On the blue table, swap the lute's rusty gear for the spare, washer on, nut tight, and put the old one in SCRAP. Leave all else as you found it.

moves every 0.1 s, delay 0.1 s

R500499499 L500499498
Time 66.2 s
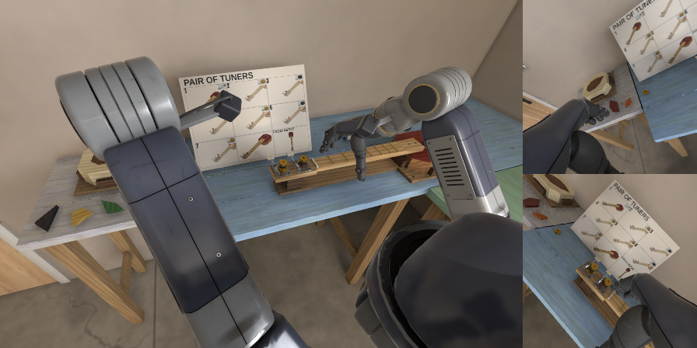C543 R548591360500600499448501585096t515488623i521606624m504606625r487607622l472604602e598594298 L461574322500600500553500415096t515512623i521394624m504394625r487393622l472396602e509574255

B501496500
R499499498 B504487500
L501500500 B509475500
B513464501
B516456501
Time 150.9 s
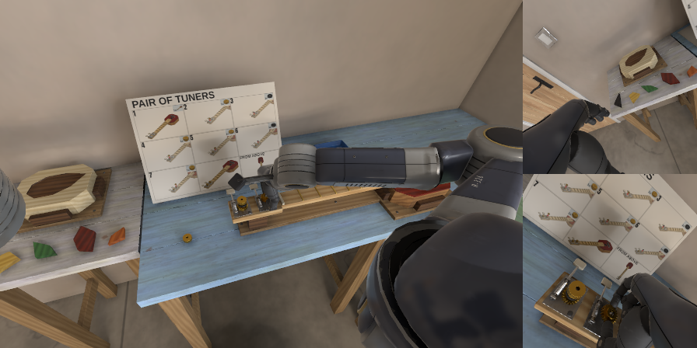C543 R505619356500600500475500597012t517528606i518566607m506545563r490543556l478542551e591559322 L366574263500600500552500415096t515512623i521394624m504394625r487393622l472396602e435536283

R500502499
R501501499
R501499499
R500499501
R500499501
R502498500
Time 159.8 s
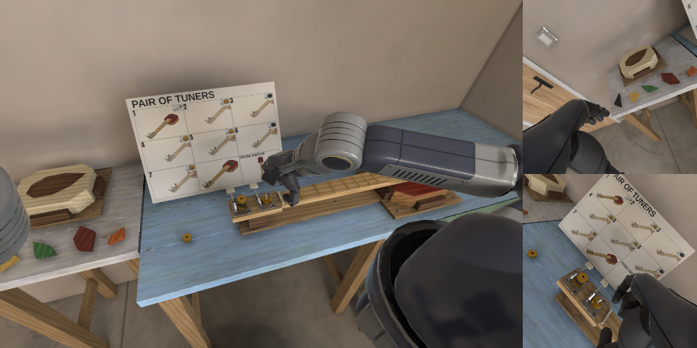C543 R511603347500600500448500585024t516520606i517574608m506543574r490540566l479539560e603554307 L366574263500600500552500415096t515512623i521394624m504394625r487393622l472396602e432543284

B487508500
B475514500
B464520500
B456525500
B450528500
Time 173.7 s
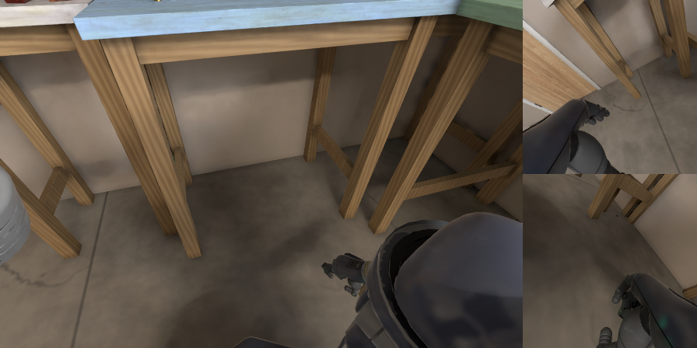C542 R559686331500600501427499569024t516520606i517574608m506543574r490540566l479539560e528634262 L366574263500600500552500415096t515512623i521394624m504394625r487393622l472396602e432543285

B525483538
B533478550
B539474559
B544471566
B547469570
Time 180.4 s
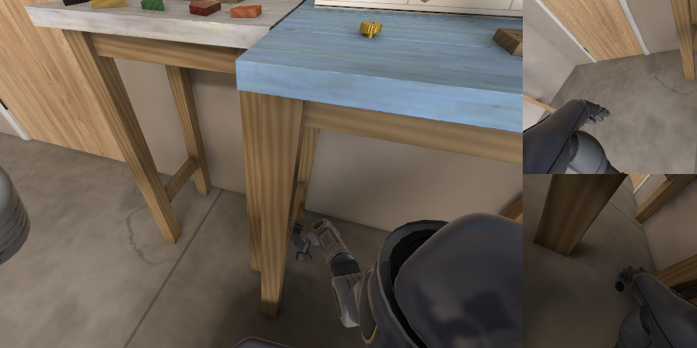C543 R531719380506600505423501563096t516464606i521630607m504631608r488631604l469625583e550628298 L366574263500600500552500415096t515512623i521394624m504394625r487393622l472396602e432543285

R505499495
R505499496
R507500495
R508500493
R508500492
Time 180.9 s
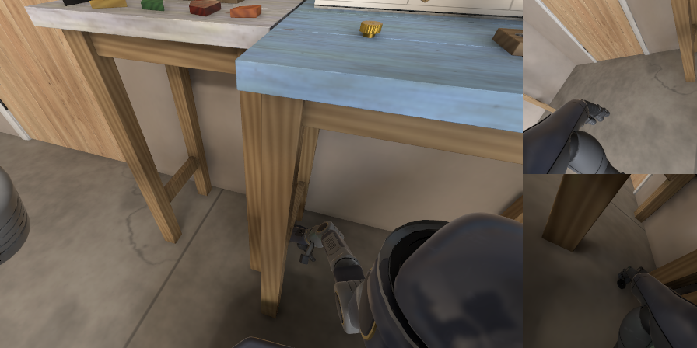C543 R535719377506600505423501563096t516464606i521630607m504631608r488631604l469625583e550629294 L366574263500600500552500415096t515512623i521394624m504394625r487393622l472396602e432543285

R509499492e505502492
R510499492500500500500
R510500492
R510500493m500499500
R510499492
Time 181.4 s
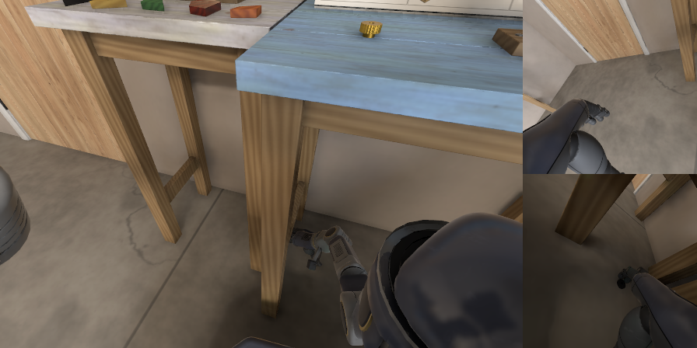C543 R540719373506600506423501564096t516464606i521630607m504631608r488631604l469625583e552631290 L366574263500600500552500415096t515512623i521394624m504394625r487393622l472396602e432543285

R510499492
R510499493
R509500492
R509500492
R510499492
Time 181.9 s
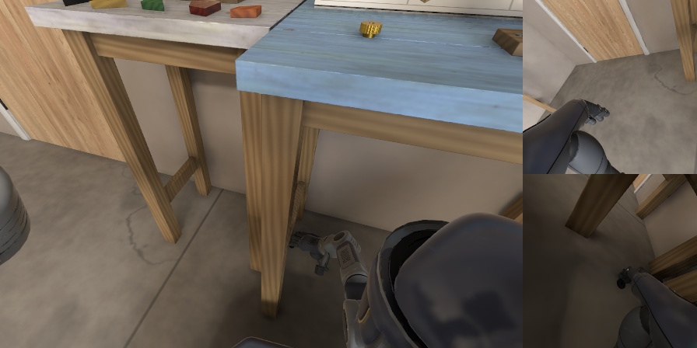C543 R545719369506600506423501564096t516464606i521630607m504631608r488631604l469625583e552632286 L366574263500600500552500415096t515512623i521394624m504394625r487393622l472396602e432543285

R510499492
R509500492
R509500492
R509499492
R509499493
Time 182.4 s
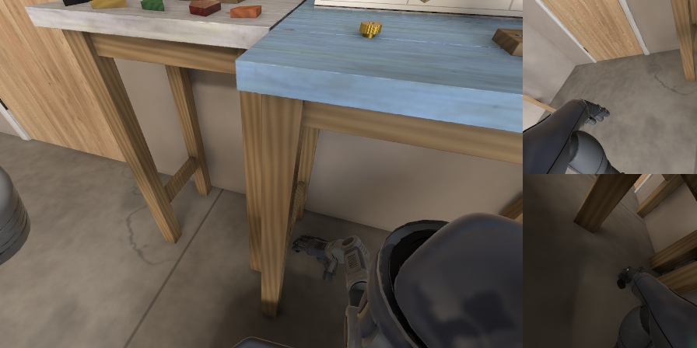C543 R551719364506600506423501564096t516464606i521630607m504630608r488631604l469625583e551633282 L366574263500600500552500415096t515512623i521394624m504394625r487393622l472396602e432543285

R505500496
R502500499
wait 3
Rm500500501
hold
hold
R499500500
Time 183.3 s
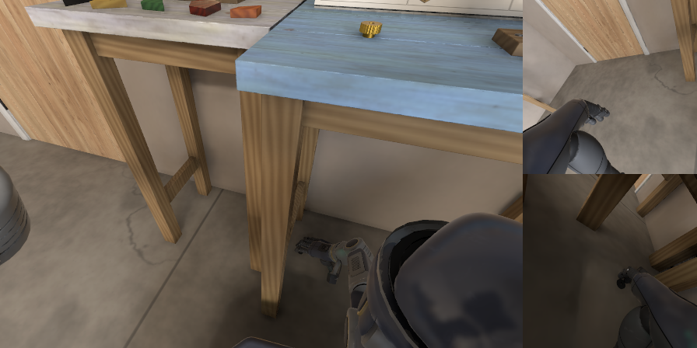C543 R552719363506600506423501564096t516464606i521630607m504630608r488631604l469625583e552633282 L366574263500600500552500415096t515512623i521394624m504394625r487393622l472396602e432543285

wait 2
R500500500
R499497501
R498492502
R496488504
R494488506
R490489509499501501500
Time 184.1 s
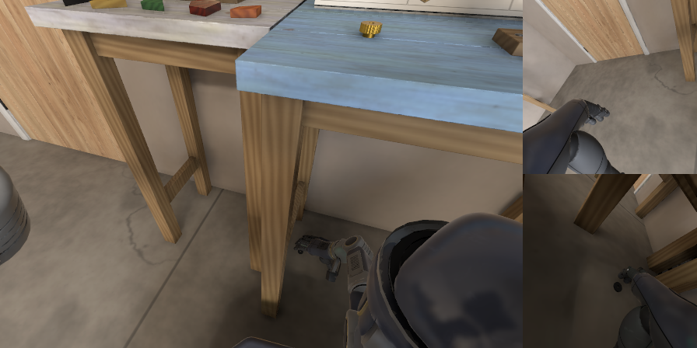C543 R551716365506600506423501564096t516464606i521630607m504631609r488631604l469625583e551633281 L366574263500600500552500415096t515512623i521394624m504394625r487393622l472396602e432543285

R487490513498502502500
R484491517498503503500
R482491517498504503500
R484491516498504503500
R487493513
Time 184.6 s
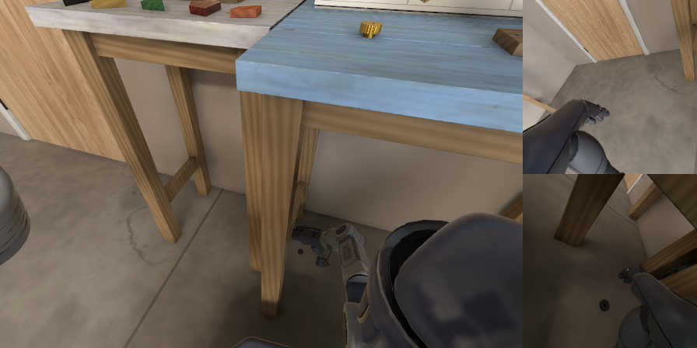C543 R542711372502600501426501567096t516464606i521630607m504631609r488631604l469625583e552632287 L366574263500600500552500415096t515512623i521394624m504394625r487393622l472396602e432543285

R492495508499501502500
R496497503
hold
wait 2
Rt500500501i500499501m500499500
Rt500505505i498494506m500482506r499491505l500498502
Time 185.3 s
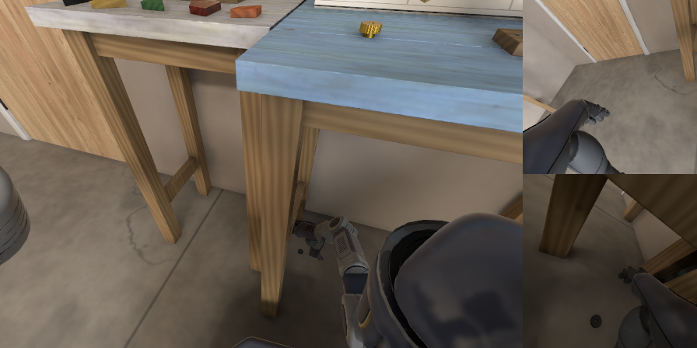C543 R539709375500600500427500569096t516464606i521630607m504631609r488631604l469625583e552631289 L366574263500600500552500415096t515512623i521394624m504394625r487393622l472396602e432543285

Rt502511511i496485513m500442501r499458511l501481516
Rt502518513i495479514m501423477r501420489l506439518
Rt501518511i496481510m502439462r502425465l509420490
Rt500513507i498489505r501457457l507439460
Rl504475463
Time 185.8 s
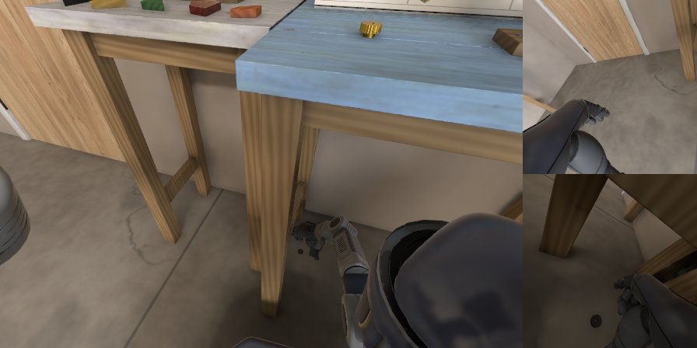C543 R539709375500600500427500569079t517483621i515608623m505548584r488546587l477549591e552631289 L366574263500600500552500415096t515512623i521394624m504394625r487393622l472396602e432543285

Rt498503501m501498494r501498488l501497481
Rl500500494
R500500500t499509502i500492502m500499498r501500496l500501496
Rt500513502i500489502
R500501500t500514501i500488501
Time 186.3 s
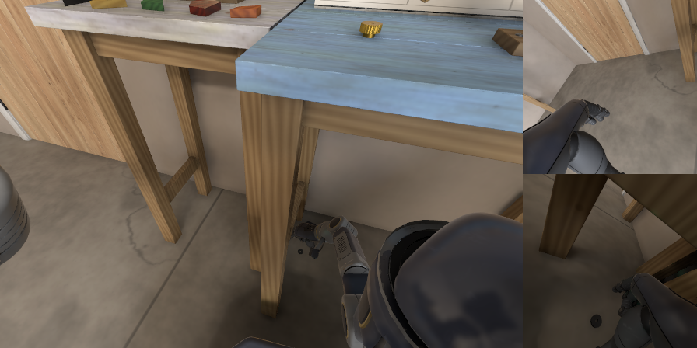C543 R539710375500600500427500569065t515492624i515601625m506544574r490541567l478539560e552631289 L366574263500600500552500415096t515512623i521394624m504394625r487393622l472396602e432543285

Rt500510497i500488494
R500501500t500508493i500489490
R500501500t500510485i501488483
R500501500t500510485i501490488
Rt501511489i501490493
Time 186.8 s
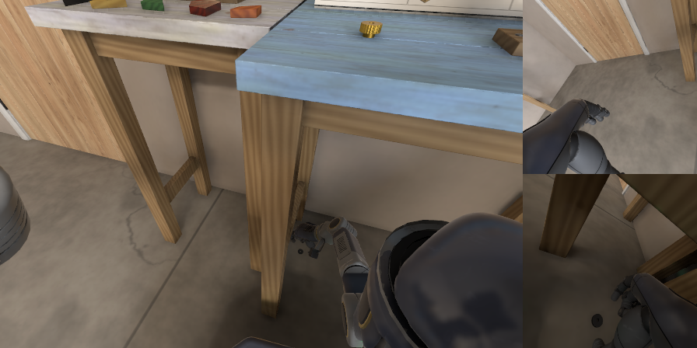C543 R539711375500600500427500569034t516512614i516579611m506544574r490540566l478539560e552631290 L366574263500600500552500415096t515512623i521394624m504394625r487393622l472396602e432543285

R500501500t500505497i499501500
Rt500504498i500498499m500500499r500500499l500500499
R500501500t501504499i501496499m501500500r499500500l501500500
R500501500m501500500
R500501500m500500501
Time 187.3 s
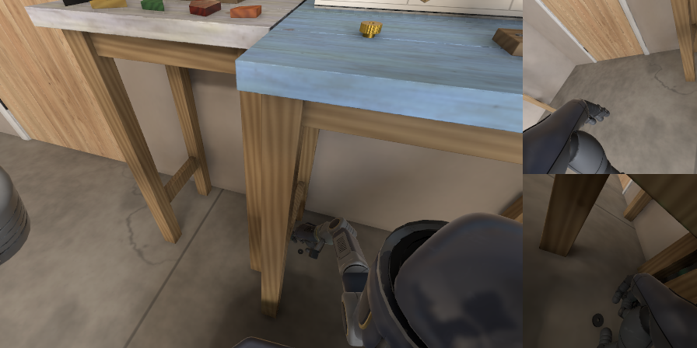C543 R539712375500600500427500569021t516521607i517572608m506544574r490540566l479539559e552631290 L366574263500600500552500415096t515512623i521394624m504394625r487393622l472396602e432543285

Rt500502500i500499500m499500500
R500501500t499499500i500498500r500500499
Rt500501500i499500500r501500500
R500501499
R500501499i500501500
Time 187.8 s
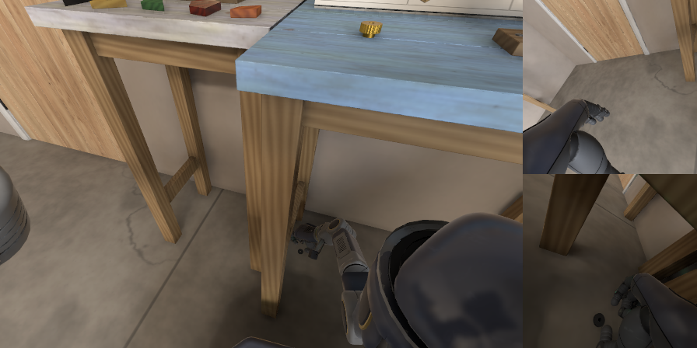C543 R539712376500600500427500569018t517523606i517569607m506543574r490540566l479539559e552630290 L366574263500600500552500415096t515512623i521394624m504394625r487393622l472396602e432543285

R500501499
R500501500
hold
hold
hold
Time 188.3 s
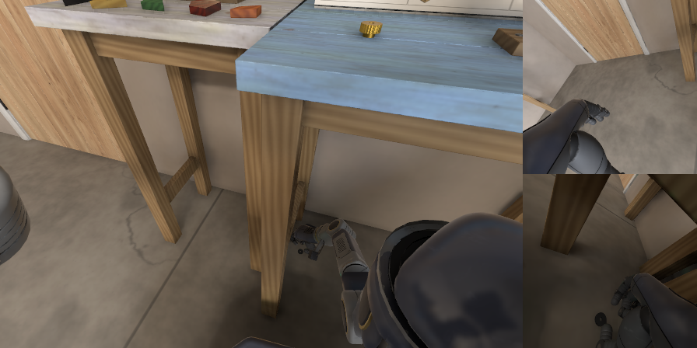C543 R539713375500600500427500569018t517524606i517570608m506543574r491540566l479539559e552630291 L366574263500600500552500415096t515512623i521394624m504394625r487393622l472396602e432543285

hold
R501505500
R501510499501501499500
R501509499
R500508499500500500500
R500507501
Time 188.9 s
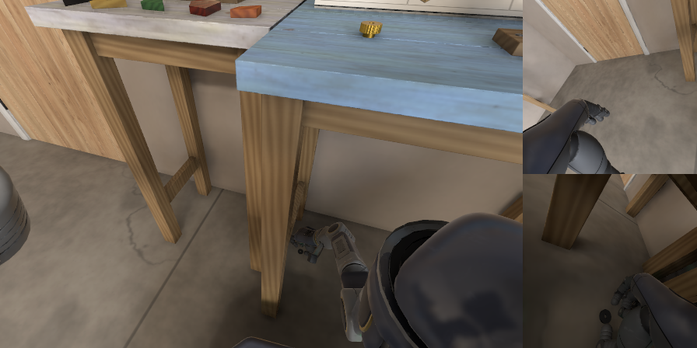C543 R540717375500600500428500569018t517524606i517570608m506543574r491540566l479539559e552630293 L366574263500600500552500415096t515512623i521394624m504394625r487393622l472396602e432543285

R500507500
hold
R500500500
Rt500504500i500496500
Rt500511500i501489501
Rt500502499i500498499
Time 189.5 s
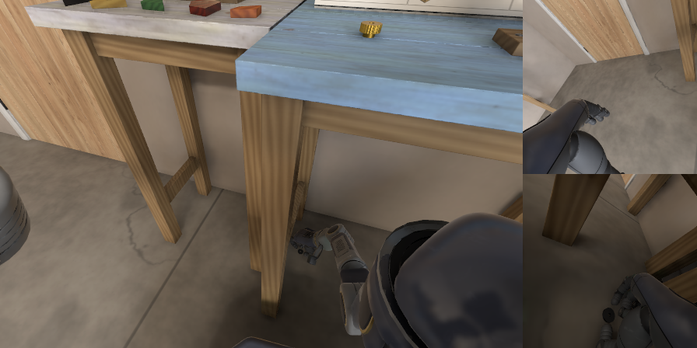C543 R539719375500600500428500569014t517526606i517568607m506543574r491540566l479539559e552629294 L366574263500600500552500415096t515512623i521394624m504394625r487393622l472396602e432543285

Rt501503498i501497498m501500497r499500497l500500498
Rt501503498i501497498
Rt501505499i501495499m500500497r500500497l500500497
Rt500499502i500499502m500500503r500500502l500500502
Rt500499500i500500501m500500503l500500502
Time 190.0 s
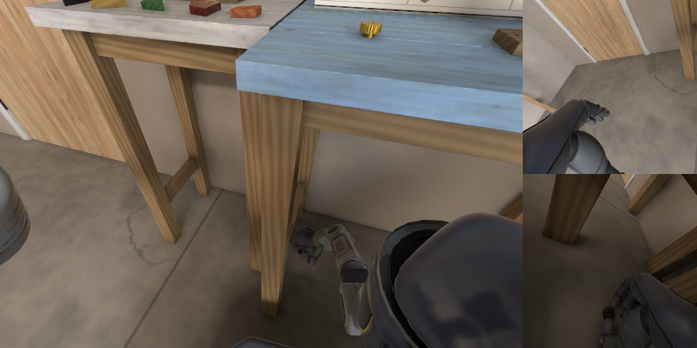C543 R539719375500600500428500569006t518532605i518563607m506543571r490540563l479540557e552629294 L366574263500600500552500415096t515512623i521394624m504394625r487393622l472396602e432543285

Rt500502499i500498499m500501500r500501500l501500500
R500500500t500502499m500500497r500500497l500500497
Rt500503499i500497499m500500497r500500497
Rt500503499m500500497r500500497l500500498
Rt500504499i500496500m500500497l500501498
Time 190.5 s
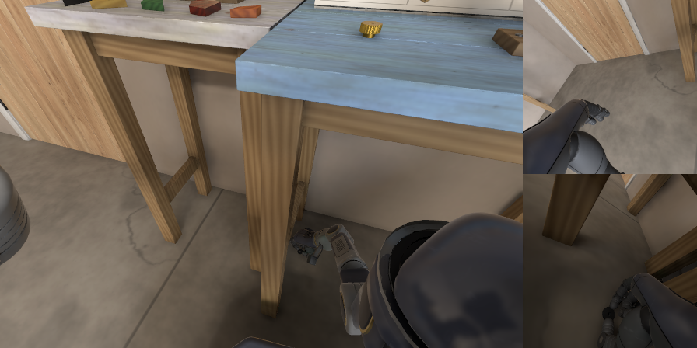C543 R539720375500600500428500569006t517532606i518562607m507544571r490540562l478539556e552629294 L366574263500600500552500415096t515512623i521394624m504394625r487393622l472396602e432543285

Rt501505498i501495499m500500497r500501497
Rt501506498m500500497l500501498
Rt501507497i501494498m500500497r500501497l500501498
R500497499
R500494499m500501498r500501498l500501498
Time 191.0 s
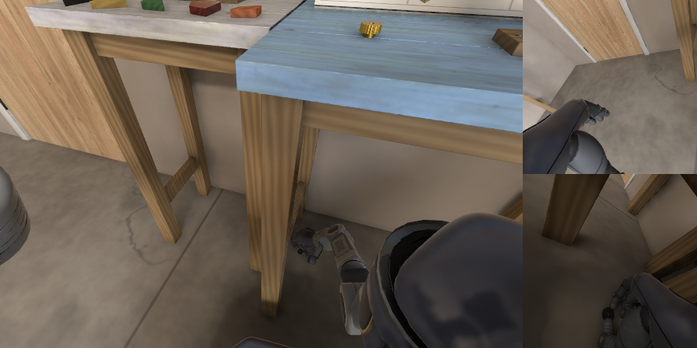C543 R540719375500600500428500569006t518532606i518562607m507544566r490542558l478541553e552629294 L366574263500600500552500415096t515512623i521394624m504394625r487393622l472396602e432543285

R500492499
R501492497
R503492494t501506498i501495498m500501498r499501499
R504492491t500504499i500497499m500500499
R504493489m500500501r500500501l501499501e501504485
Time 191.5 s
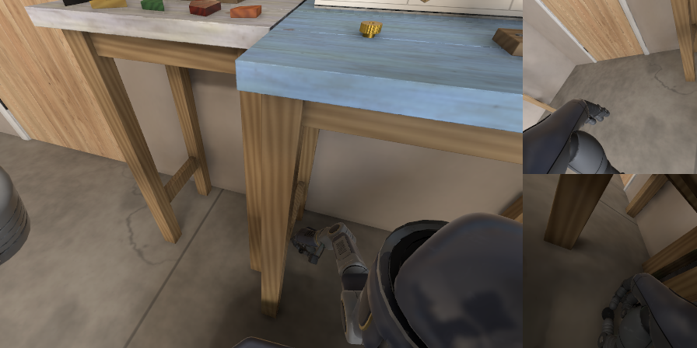C543 R540715373500600500428500569006t518532606i518562608m507545563r490543557l478542552e551631288 L366574263500600500552500415096t515512623i521394624m504394625r487393622l472396602e432543285

R504493490m500499502
R503496494
hold
R500499500
hold
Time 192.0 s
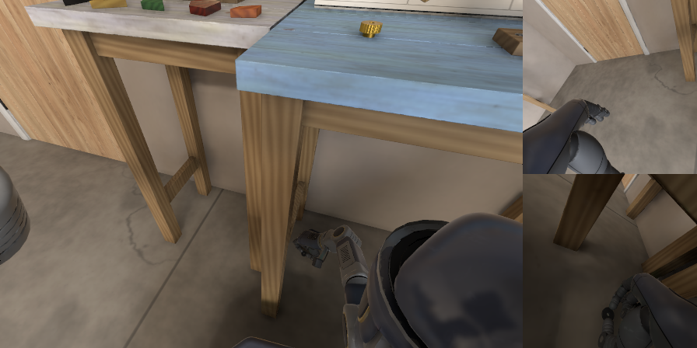C543 R542713370500600500428500569006t517532607i518562608m507544565r490542558l479541552e551632285 L366574263500600500552500415096t515512623i521394624m504394625r487393622l472396602e432543285

R501499499
R504500492t500502499m500500502r500499501l500500501
R506500485r500499502l500499502
R508499481m500500502
R509499480
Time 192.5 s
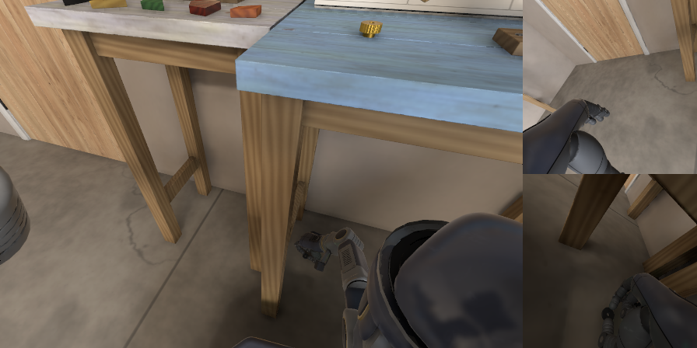C543 R544713365500600500428500569006t517532607i518562608m507544567r490541559l478540554e549633279 L366574263500600500552500415096t515512623i521394624m504394625r487393622l472396602e432543285

R509500480
R508500480
R509500480
R509500480
R509499480
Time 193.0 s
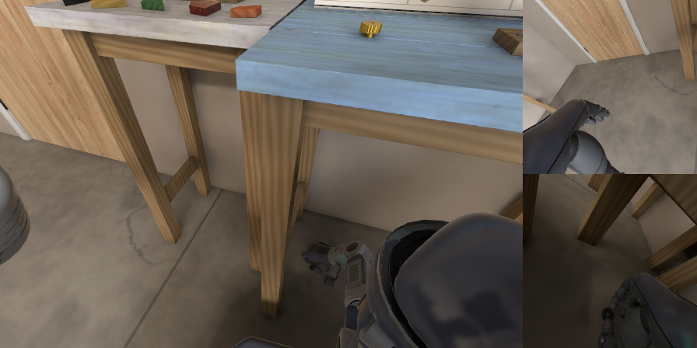C543 R549713354500600501428500569006t517532607i518562608m507544567r490541560l478540554e544635271 L366574263500600500552500415096t515512623i521394624m504394625r487393622l472396602e432543285

R509499480
R508500480
R508500480
R509500480
R509500480
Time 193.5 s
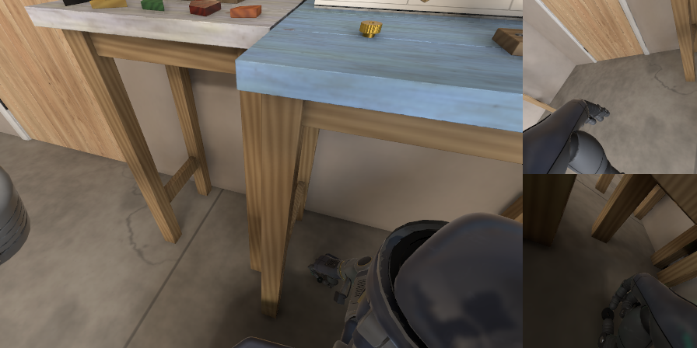C543 R553713343500600501428500569006t517532607i518562608m507544567r490541560l478540554e537635266 L366574263500600500552500415096t515512623i521394624m504394625r487393622l472396602e432543285

R509500480
R508500480
R508500482
R507500484
R504499491
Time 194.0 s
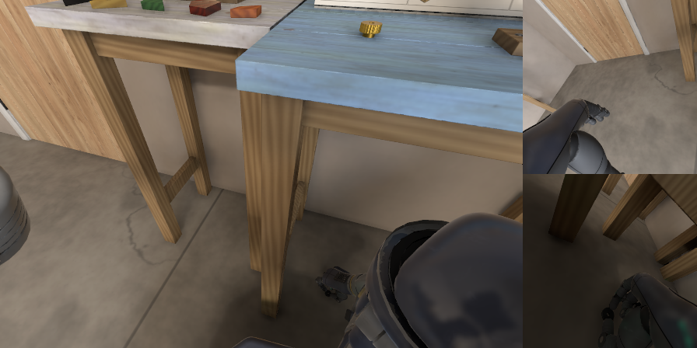C542 R558713332500600501428500569006t517532607i518562608m507544567r490541560l478540554e533635263 L366574263500600500552500415096t515512623i521394624m504394625r487393622l472396602e432543285

hold
hold
hold
R500500500 B498502497
B492506488
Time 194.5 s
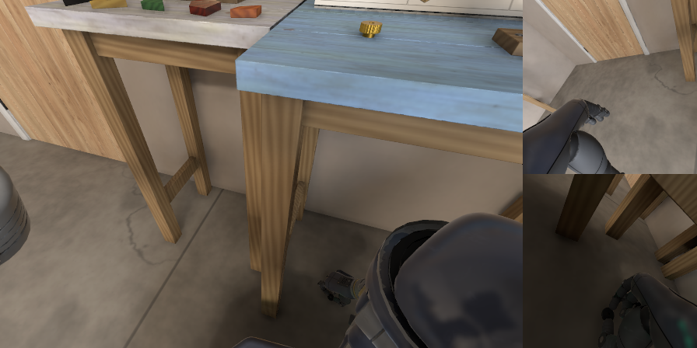C543 R559713330500600500428500569006t517532607i518562608m507544567r490541560l478540554e532635263 L366574263500600500552500415096t515512623i521394624m504394625r487393622l472396602e432543285

B483512475
B474519461
L500499498 B468525450
B462530441
B458534435
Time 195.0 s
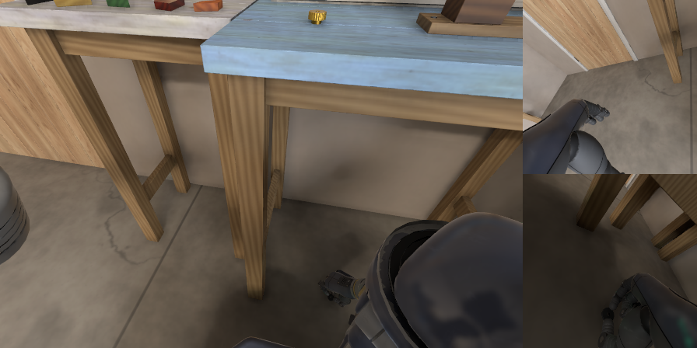C543 R559713330500600500428500569006t517532607i518562608m507544567r490541560l478540554e532635263 L366574263500600500552500415096t515512623i521394624m504394625r487393622l472396602e432542284

B455536430
B454537428
B455537428
B457536431
B460532437
